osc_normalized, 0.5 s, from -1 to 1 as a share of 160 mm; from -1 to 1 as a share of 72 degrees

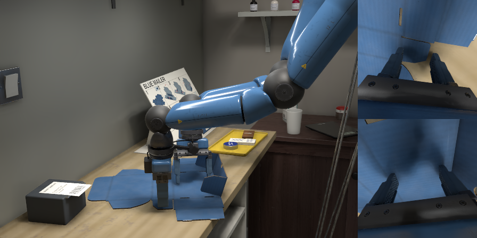R 508 -21 17, -2 20 -98, -99 -11 0, 84. L 583 142 30, 1 -9 -100, -12 99 -9, 56. Base. Camera 426 1293 541, 9 -97 -25, -100 -8 -3

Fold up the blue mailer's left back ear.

[0.000, 0.000, 0.000, 0.000, 0.000, 0.000, -0.80, -0.001, 0.000, -0.007, 0.000, 0.000, 0.000, -0.19, 0.000, 0.000, 0.000]
